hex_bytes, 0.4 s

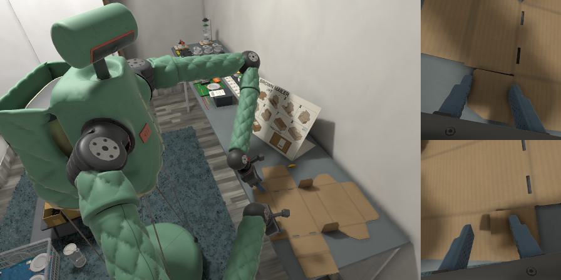R 216 962 582, 49 81 32, 29 20 -94, 50. L 184 967 789, 55 84 2, 11 -5 -99, 52. Base. Camera 989, -4 65 76, 100 5 0

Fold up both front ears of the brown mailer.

7FF7EE7F68008008008C58D19276945A17F37F48AB800800800
